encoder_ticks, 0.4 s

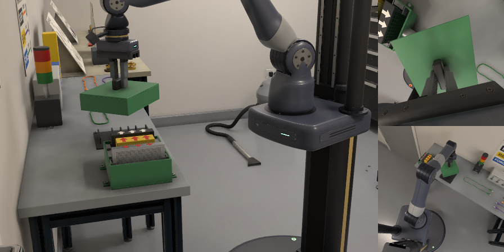R joints 18 43 59 0 78 -47, 581 -173 175, 0 0 -100, 48 -87 0, 18. Torso joints 533. Base. Camera 1221 1017 493, -56 -76 -32, -80 60 -2
2257,2532,2720,2046,2939,1510,18,533,0,0,2048

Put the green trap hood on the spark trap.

2138,2562,2667,2048,2961,1437,0,533,0,0,2048
